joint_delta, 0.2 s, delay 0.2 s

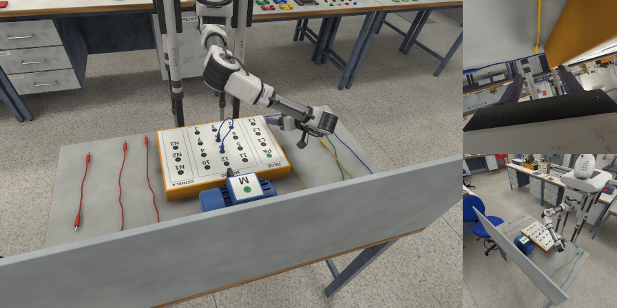R joints 16 96 -112 89 141 -110 54, 562 161 71, -80 -31 -51, 30 -95 9, 71. Torso joints 607. Base. Camera 1272 -267 746, -63 23 -74, 29 96 5

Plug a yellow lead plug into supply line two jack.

R521504517520496517487497 T498 B500501502
